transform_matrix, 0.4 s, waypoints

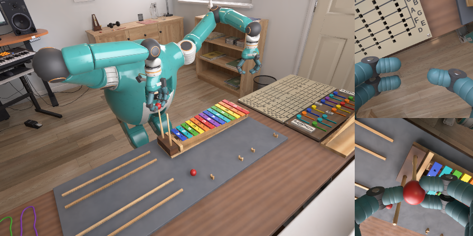R 335 -134 220, 0 -1 -100, -42 91 -1, 15, tips 0 -18 129, 12 14 130, -12 14 130. L 338 470 172, 0 0 -100, -52 -85 1, 28, tips 0 24 129, 12 -22 131, -12 -22 130. Base. Camera 956 -511 662, -66 49 -57, 64 77 -7
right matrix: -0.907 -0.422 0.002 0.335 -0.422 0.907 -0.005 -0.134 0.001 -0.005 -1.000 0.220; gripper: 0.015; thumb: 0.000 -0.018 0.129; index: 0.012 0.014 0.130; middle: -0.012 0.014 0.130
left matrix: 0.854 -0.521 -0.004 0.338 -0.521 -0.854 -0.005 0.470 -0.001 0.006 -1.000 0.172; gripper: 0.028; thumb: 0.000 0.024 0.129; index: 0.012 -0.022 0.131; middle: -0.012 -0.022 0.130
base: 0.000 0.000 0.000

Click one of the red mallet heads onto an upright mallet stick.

right matrix: -0.907 -0.422 0.001 0.336 -0.422 0.907 -0.006 -0.134 0.001 -0.006 -1.000 0.207; gripper: 0.001; thumb: 0.000 -0.006 0.123; index: 0.012 0.003 0.124; middle: -0.012 0.002 0.124
left matrix: 0.852 -0.523 -0.011 0.338 -0.523 -0.852 -0.005 0.470 -0.007 0.010 -1.000 0.172; gripper: 0.029; thumb: 0.000 0.023 0.130; index: 0.012 -0.021 0.131
